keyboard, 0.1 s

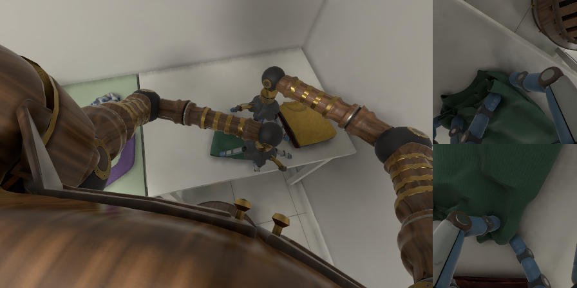R 195 841 470, -2 99 -12, 57 11 82, 28, tips 0 -24 179, 144 0 160, 0 24 179, -143 0 160. L 170 843 315, 2 99 12, -5 12 -99, 28, tips 0 24 179, 146 0 157, 0 -24 179, -144 0 159. Base. Camera 870, 0 91 41, 100 0 0

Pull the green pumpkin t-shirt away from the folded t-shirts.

R> f1 thumb 0 -1 0 L> f1
